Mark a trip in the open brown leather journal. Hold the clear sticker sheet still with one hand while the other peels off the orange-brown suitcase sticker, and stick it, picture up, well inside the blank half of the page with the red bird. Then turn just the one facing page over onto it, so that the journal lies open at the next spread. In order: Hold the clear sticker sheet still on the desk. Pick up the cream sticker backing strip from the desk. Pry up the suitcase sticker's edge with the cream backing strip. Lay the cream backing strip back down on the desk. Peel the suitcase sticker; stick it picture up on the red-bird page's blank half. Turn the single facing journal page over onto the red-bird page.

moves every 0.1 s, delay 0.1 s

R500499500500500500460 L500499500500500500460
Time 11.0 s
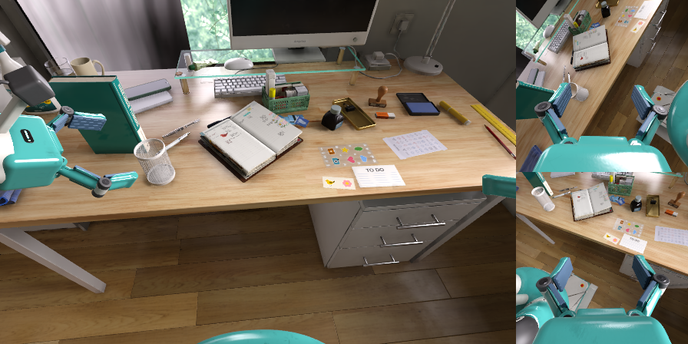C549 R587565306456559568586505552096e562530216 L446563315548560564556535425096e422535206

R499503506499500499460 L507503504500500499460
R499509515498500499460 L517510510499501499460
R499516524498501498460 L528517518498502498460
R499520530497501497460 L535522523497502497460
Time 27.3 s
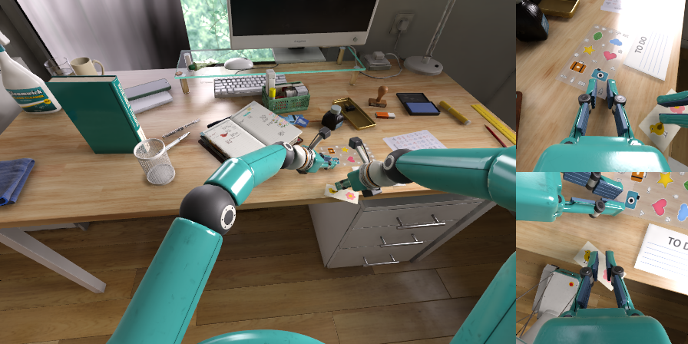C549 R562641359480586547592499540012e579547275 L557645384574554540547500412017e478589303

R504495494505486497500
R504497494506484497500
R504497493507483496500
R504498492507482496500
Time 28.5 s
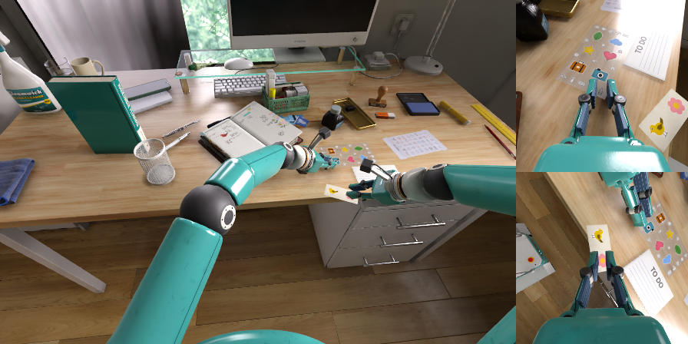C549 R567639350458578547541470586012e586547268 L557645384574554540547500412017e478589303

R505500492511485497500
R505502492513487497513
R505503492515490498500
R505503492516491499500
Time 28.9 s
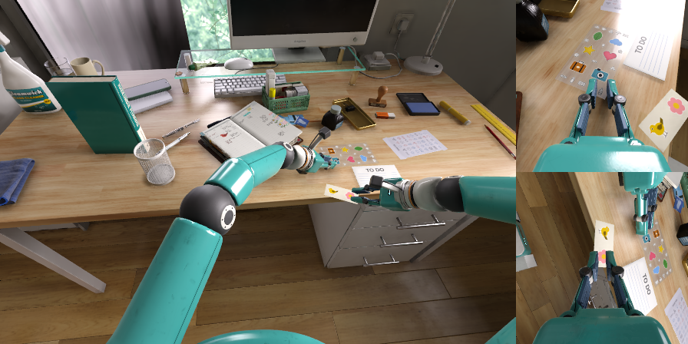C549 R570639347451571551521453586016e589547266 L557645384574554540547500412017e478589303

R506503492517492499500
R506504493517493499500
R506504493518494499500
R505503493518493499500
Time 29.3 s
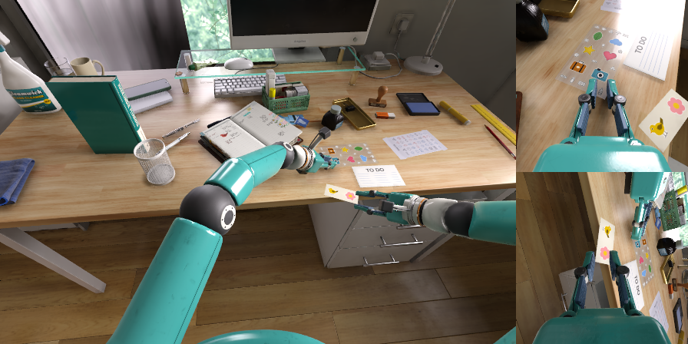C549 R572641343446558561512433574025e593550265 L557645384574554540547500412017e478589303

R505503492518493499500
R506503492518493499500
R506504492517493499500
R505504493517493499500
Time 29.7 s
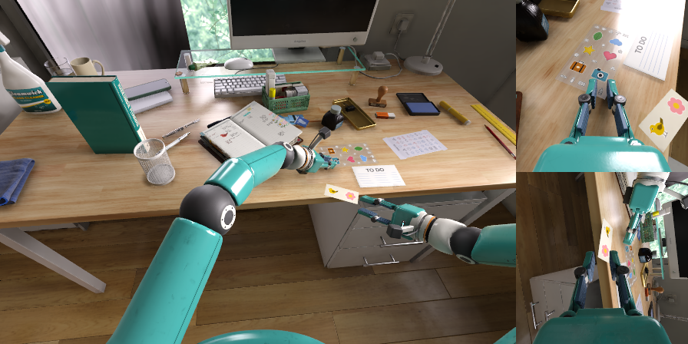C549 R574643340440541569505416554025e599555266 L557645384574554540547500412017e478589303

R504503493518494499500
R504504494518495499500
R502505498518497499500
R499505501518500500500
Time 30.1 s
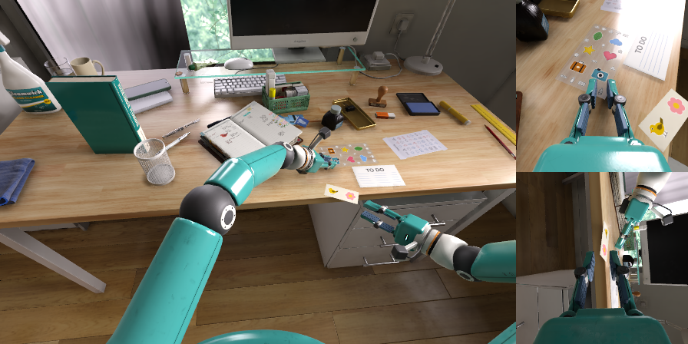C549 R576645338435523572499405530025e606564268 L557645384574554540547500412017e478589303

R496505504518503500500
R496505506516504500500
R496504505512504500500
R497502504509503500500
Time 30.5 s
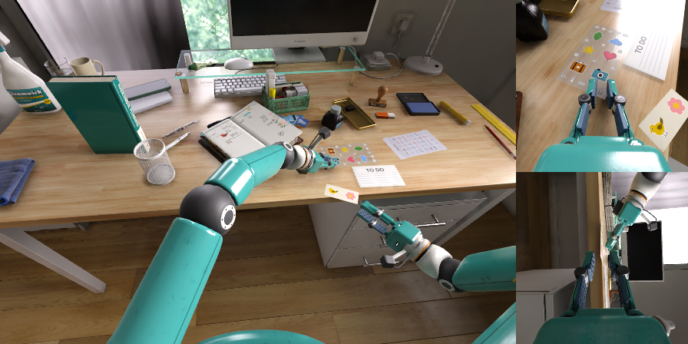C549 R575648340438505578500400506025e611575273 L557645384574554540547500412017e478589303

R498501502505502500500
hold
hold
hold
R496499504
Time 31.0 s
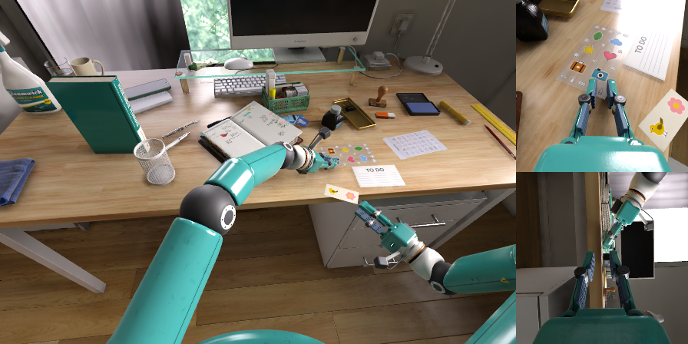C549 R574649341440500580500400500025e612579275 L557645384574554540547500412017e478589303

R492500509500500500490
R491500512
R492500511
R493499509
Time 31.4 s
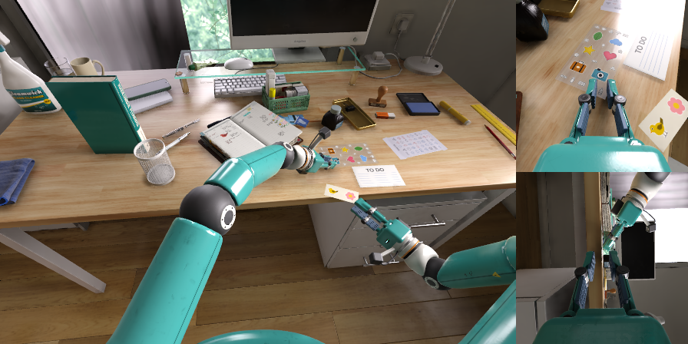C549 R572649344440500580500400500021e610580278 L557645384574554540547500412017e478589303

R494499507500500500485
R496499504
R498499502
hold
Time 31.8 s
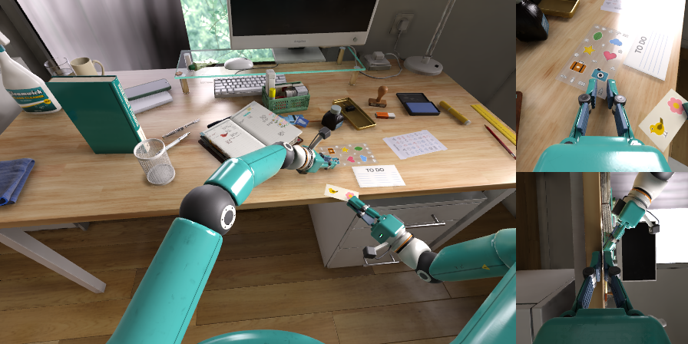C549 R569649347440500580500400500000e608580280 L557645384574554540547500412017e478589303

hold
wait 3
R500499500
R500498500
R500496500
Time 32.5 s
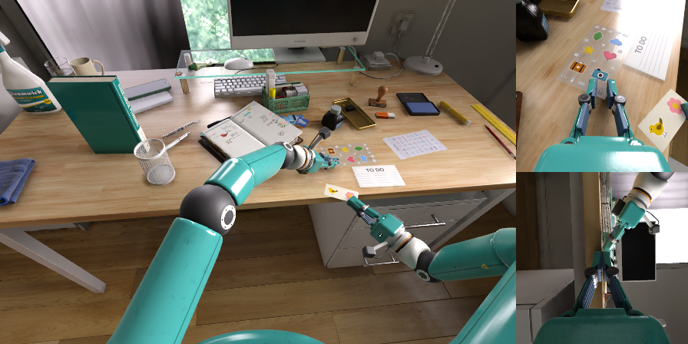C549 R569649348440500580500400500000e608580281 L557645384574554540547500412017e478589303

R500492500
R500490499
R500493499
hold
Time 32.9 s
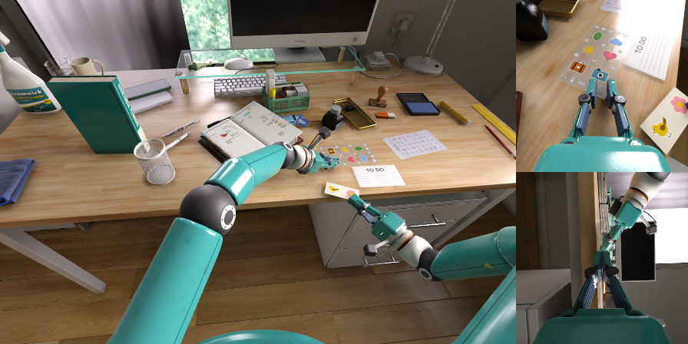C549 R569647347440500580500400500000e608578280 L557645384574554540547500412017e478589303

R500498500
hold
R501497500 L500500500
R505492500499501498500 L500503500
R511485500498503495500 L500506499
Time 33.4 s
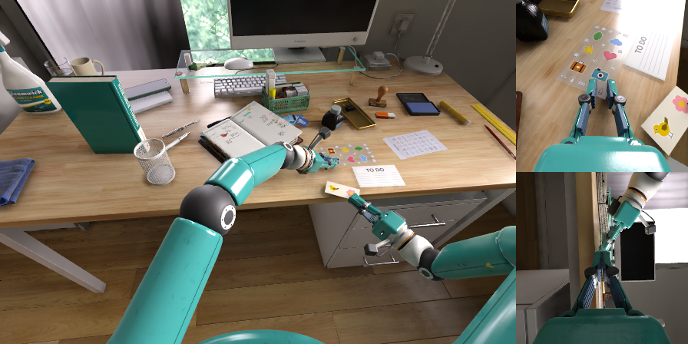C549 R569646348440500580500400500000e607577279 L557645384574554540547500412017e478589303

R518477503496505492500 L500506499499500501500
R523473507495506489500
R523474512494507487500
R521477517493508486500
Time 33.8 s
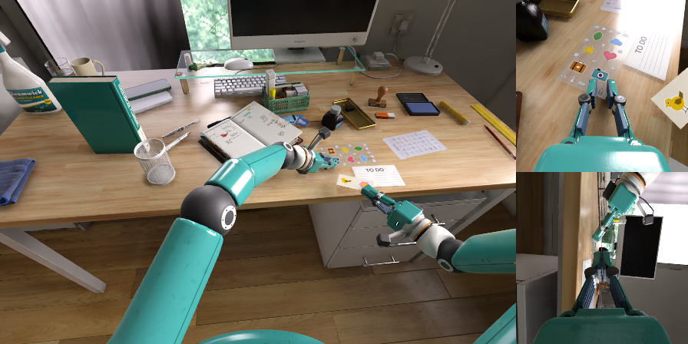C549 R578636350447513584486401507000e604565273 L557645384574554540547500412017e478589304

R517484523493508486500
R514490527492508486500
R512494530492509486500
R510496531492509487500
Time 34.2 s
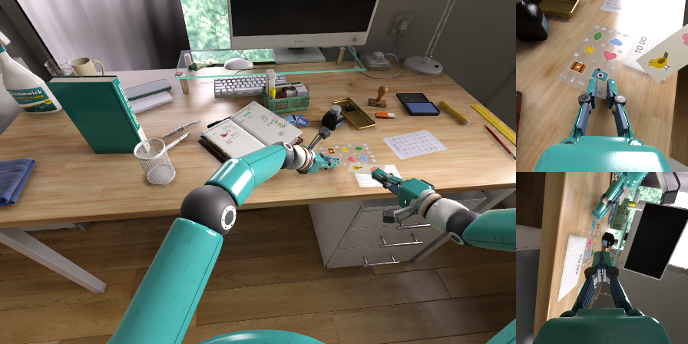C549 R585630360462532587468407520000e597554268 L557645384574554540547500412017e478589304

R504500535493508488500
R498504538494507489500
R491509537496505492500
R486511532498502496500
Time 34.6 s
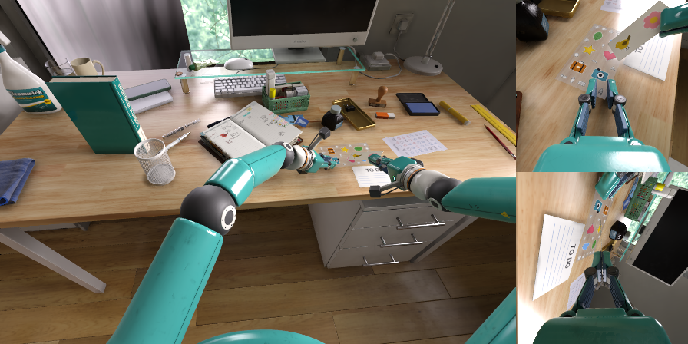C549 R585631375478546586456417533000e591553273 L557645384574554540547500412017e478589304

R487510523
R490507515
R495504508500500500500
R498501503
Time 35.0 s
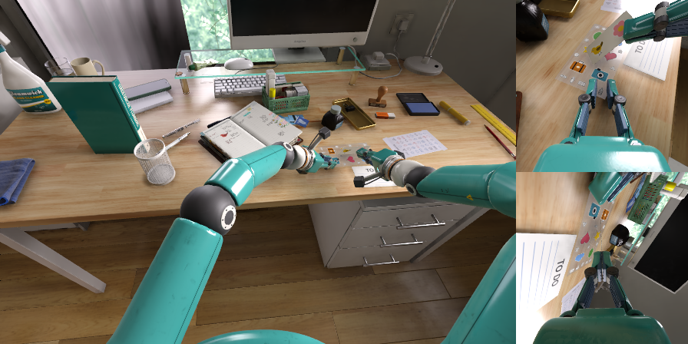C549 R581635384480547586454418534000e589558281 L557645384574554540547500412017e478589304

hold
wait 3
R501500501
hold
R500500501
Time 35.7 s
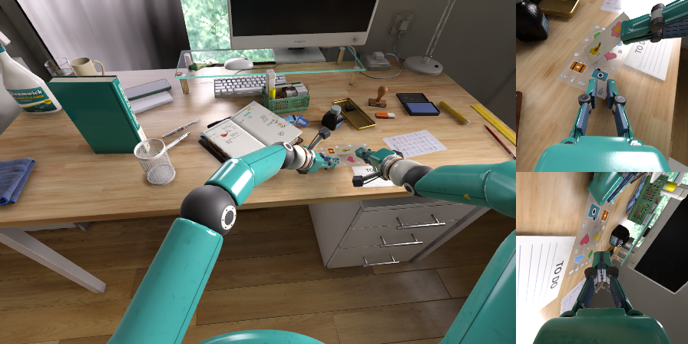C549 R581635385480547586454418534000e588559282 L557645384574554540547500412017e478589304

hold
hold
R501501502
R502503504
R502503504
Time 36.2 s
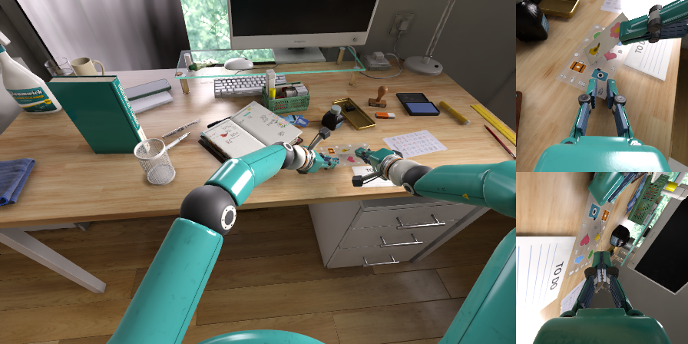C549 R581636385480547586454418534000e588559283 L557645384574554540547500412017e478589304

R500502502
R499502501
hold
R499502501
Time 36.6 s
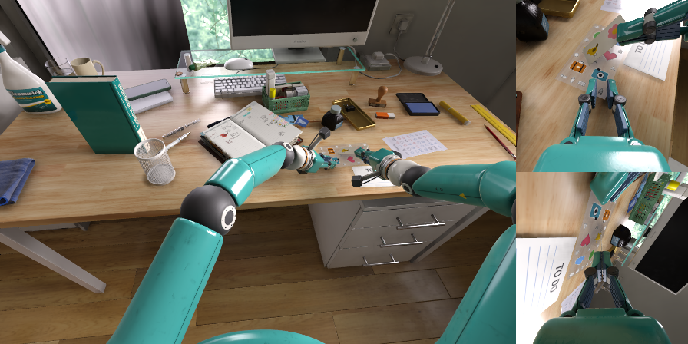C549 R581637386480547586454418534000e589560284 L557645384574554540547500412017e478589304

hold
R498501501
R498501502
hold
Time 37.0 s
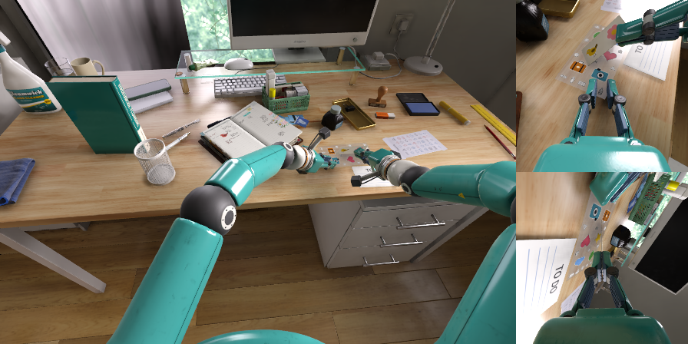C549 R580637386480547586454418534000e588561284 L557645384574554540547500412017e478589304

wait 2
R499501501
hold
R498501501
hold
R498501502
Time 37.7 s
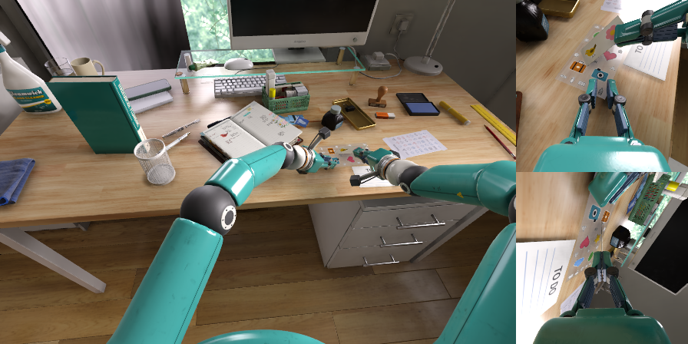C549 R580637387480547586455418534000e588561284 L557645384574554540547500412017e478589304

hold
R497502502
R497502503
hold
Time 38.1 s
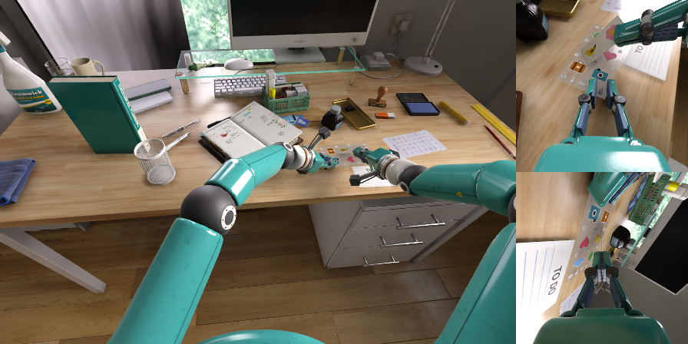C549 R580637387480547586454418534000e588561285 L557645384574554540547500412017e478589304

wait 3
R498501502
hold
R498500502
hold
R498499502
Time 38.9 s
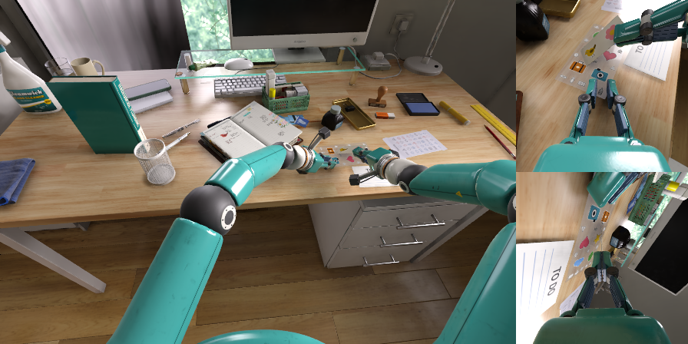C549 R579637387480547586454418534000e588561285 L557645384574554540548500412017e478589304

hold
hold
hold
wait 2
R499499501
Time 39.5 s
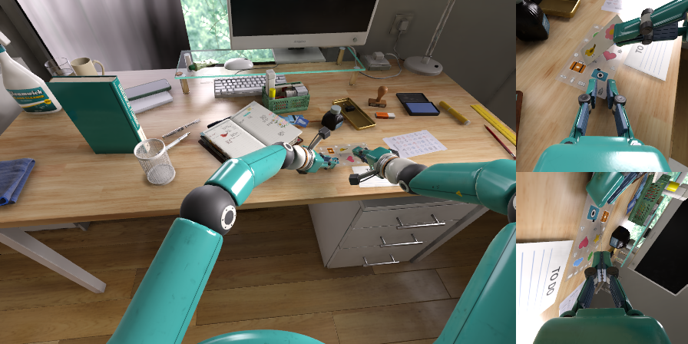C549 R579637387480547586454418534000e588560285 L557645384574554540548500412017e478589304

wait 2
R499499501
hold
R499499501
hold
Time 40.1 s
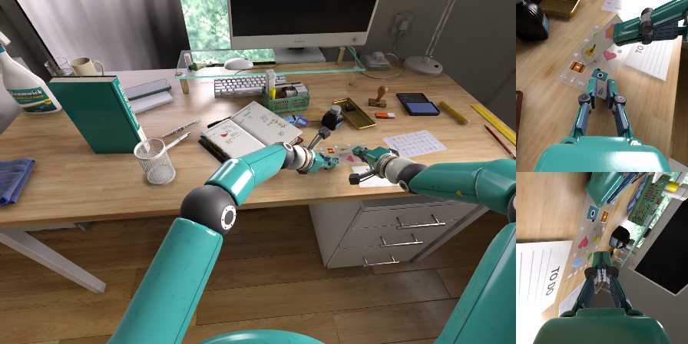C549 R579636387480547586454418534000e588560284 L557645384574554540548500412017e478589304

hold
R500499501
R500498501
hold
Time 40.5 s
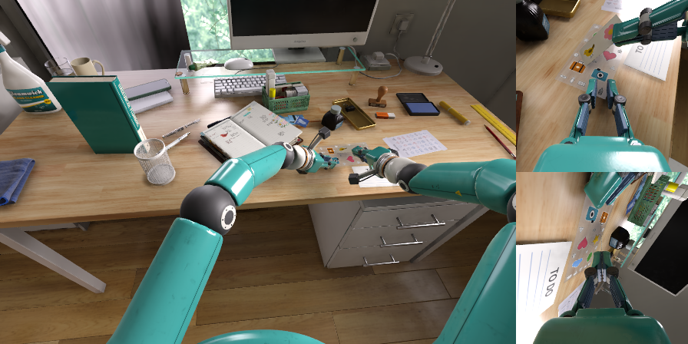C549 R579636387480547586454418534000e588560285 L557645384574554540547500412017e478589304

hold
hold
R500498502498502503500
R500497504496503507500
R499496505495505511500
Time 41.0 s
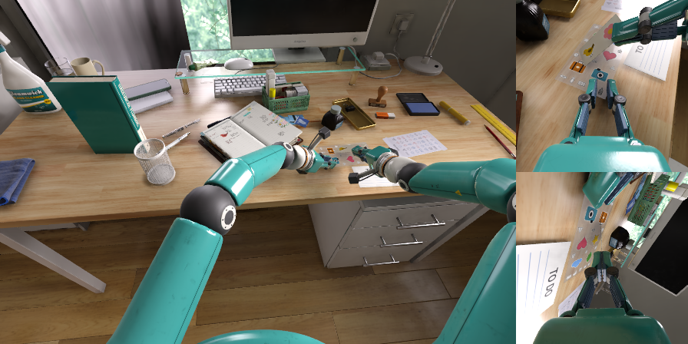C549 R579636388480548586456418536000e587560285 L557645384574554540547500412017e478589304

R499496505494506513500
R499495506493506515500
R499496507492506516500
R499496507492507516500
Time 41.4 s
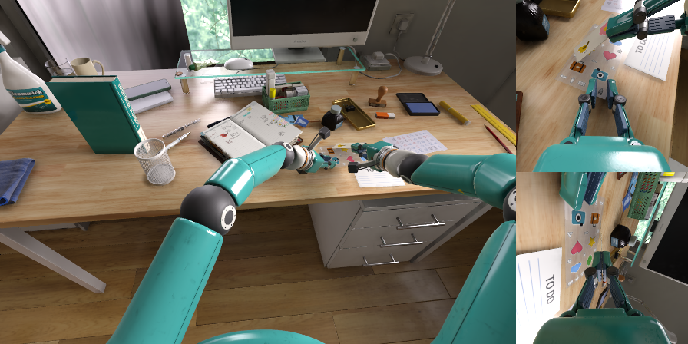C549 R578634390477551583475415546000e587560285 L557645384574554540547500412017e478589304

R499495507492507516500
R499495506492507516500
R499496506493507516500
R499495507493507516500
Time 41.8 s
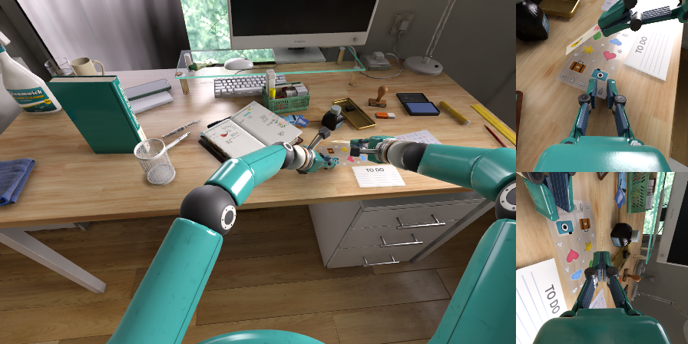C549 R578633393473555579500418557000e586562287 L557645384574554540547500412017e478589304

R499495507492507516500
R497497507492507516500
R495498507493507516500
R494499507493507516500
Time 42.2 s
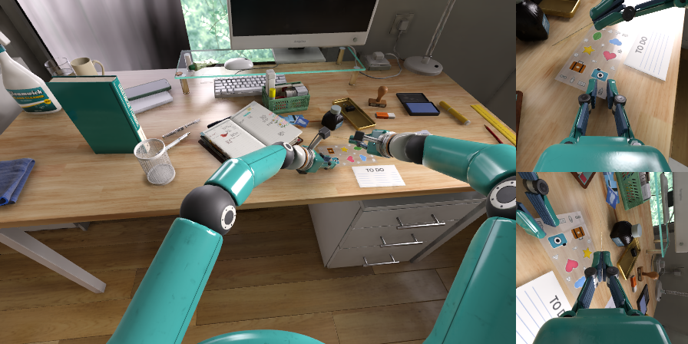C549 R577631396468557576524427564000e586564289 L557645384574554540547500412017e478589304

R492501508492507516500
R491502508492507516500
R490503507493507516500
R490503507493507516500
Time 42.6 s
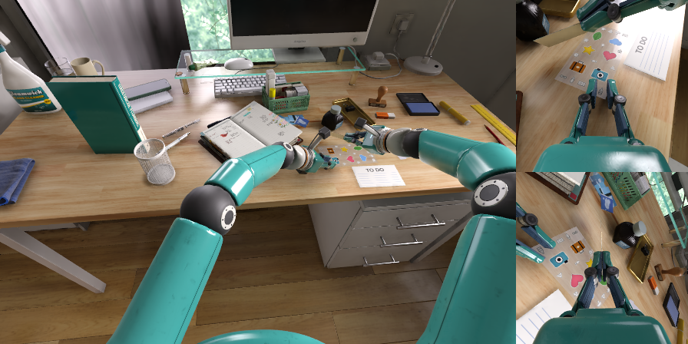C549 R573632399462557573546444568000e585568293 L557645384574554540547500412017e478589304

R490503508492507516500
R490503508492506516500
R490504507493506516500
R490504507493507516500
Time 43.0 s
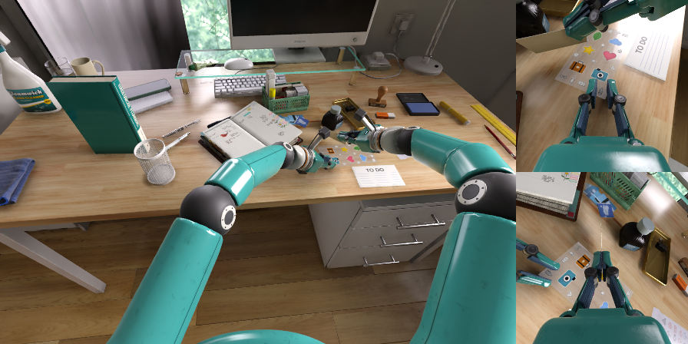C549 R569633402456555571564465568000e584573296 L557645384574554540547500412017e478589304

R490503507493507515500
R491502507493506514500
R492502506494505513500
R493502505496504510500
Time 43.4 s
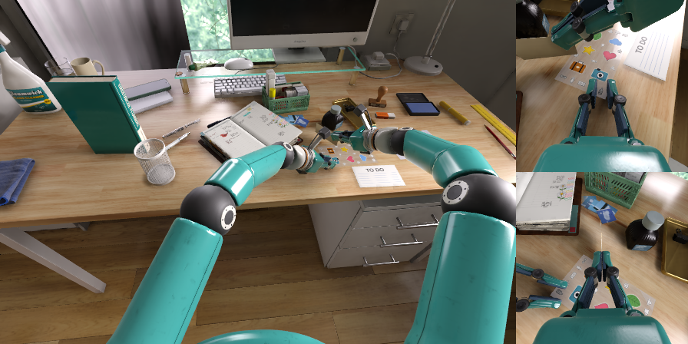C549 R565635405450552569576488564000e583577299 L557645384574554540547500412017e478589304

R495501504497503507500
hold
hold
hold
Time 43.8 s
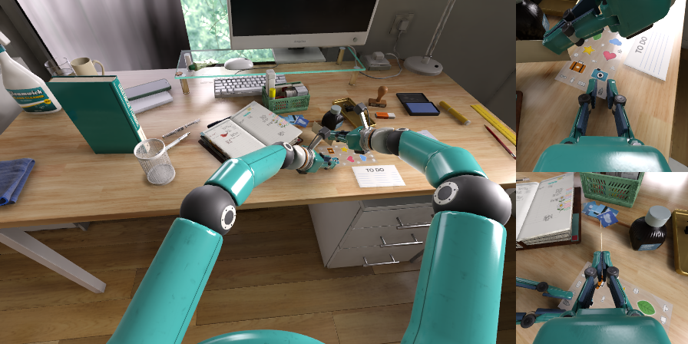C549 R562636407448550569580500560000e582580301 L557645384574554540547500412017e478589304

R500501502 L501508499
R500503504 L501510499
R500505503 L501511499
R500504502 L501513499499501501500
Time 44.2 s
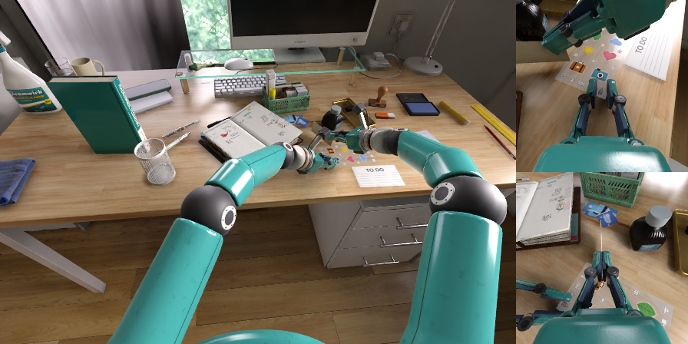C549 R562637408448550569580500560000e582581302 L557645384574554540547500412017e478590304

R501504501
R501503501
hold
hold
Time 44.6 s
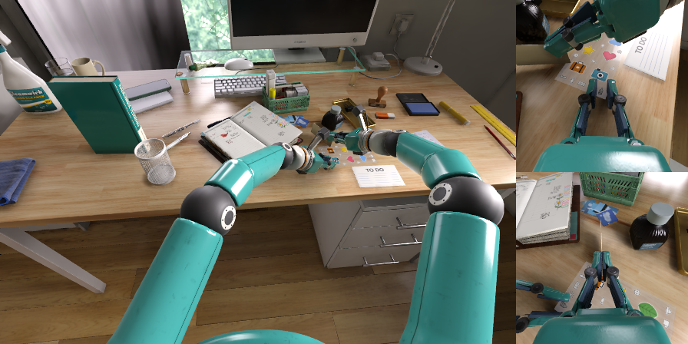C549 R562638408448550569580499560000e582582303 L557645385575553540547500412017e478590304

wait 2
R501502500
R502502499
R502502498
R502502498
hold
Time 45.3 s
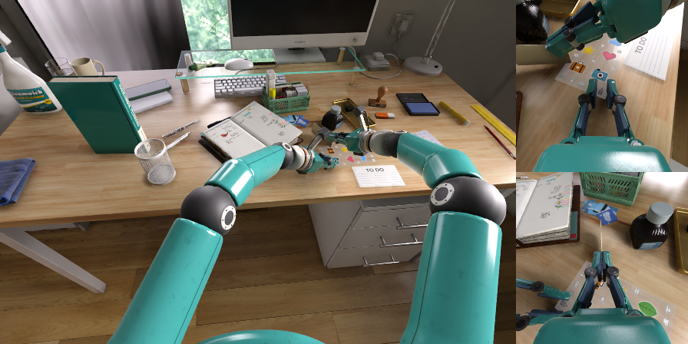C549 R563638408448549570580499560000e582581302 L557645385575553540547500412017e478590304

R502502498
hold
hold
R502502498498501500500
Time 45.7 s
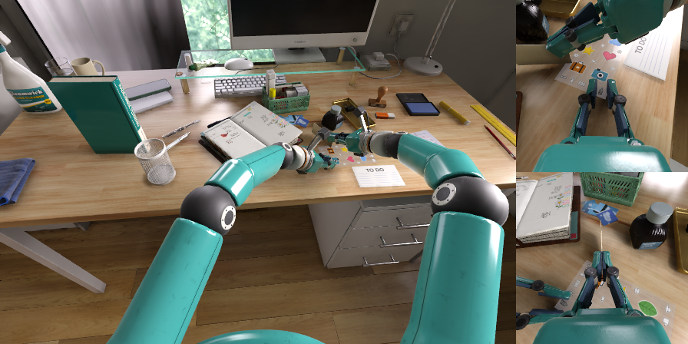C549 R563638407448549570580499560000e583581302 L557645384575553540547500412017e478590304

hold
R501502498498500500500
hold
hold
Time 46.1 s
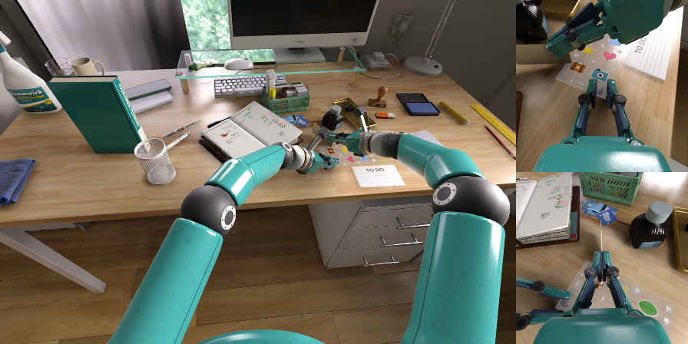C549 R563638407448549570580499560000e583581302 L557645384575553540547500412017e478590304

R501501498
hold
R501500498
hold
R501499498
hold
R501499498
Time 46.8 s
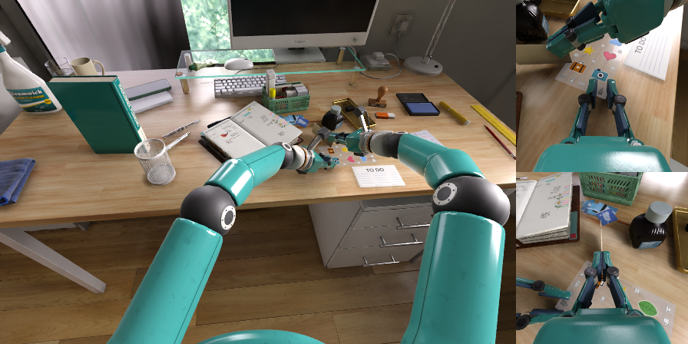C549 R563638407448549570580499560000e582581301 L557645384575553540547500412017e478590304

R501499498
hold
hold
hold
